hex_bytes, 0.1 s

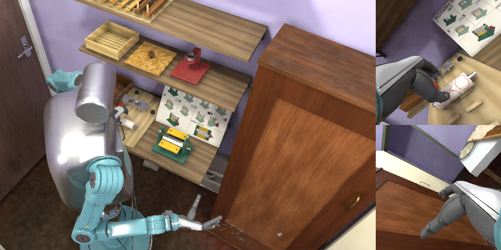R 180 1222 576, 67 -14 73, 73 31 -61, 96, tips 15 -12 123, 21 106 124, 4 106 125. L -260 1450 1222, 17 92 36, -40 40 -82, 50, tips 15 -14 124, 21 -79 125, 4 -79 125. Base. Camera 1534, 6 77 63, 100 -8 0

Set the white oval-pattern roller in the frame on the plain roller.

80080080080080080000080080080080080080080080080080581888B7CE80C80B729800800800800800800800800800800800800
